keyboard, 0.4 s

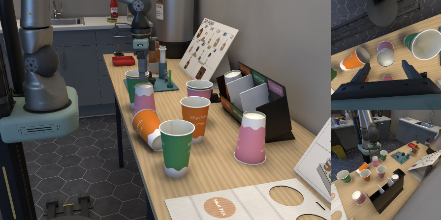R -76 321 1089, 2 100 0, 1 0 100, 87. Camera 502, 0 39 92, 100 0 0

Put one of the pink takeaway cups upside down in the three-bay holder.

> f40 w1 j1 x3
